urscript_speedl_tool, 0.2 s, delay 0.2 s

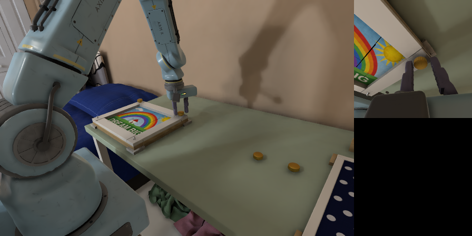R -28 287 674, 0 100 0, 96 0 28, 31. Base. Camera 341, -4 42 91, 100 10 0

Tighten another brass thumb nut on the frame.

speedl(in_tool([-0.032, 0.005, -0.002, 0.00, -0.01, -2.09]), a=5)
rq_move(145)
set_base([0.000, 0.000, 0.00])
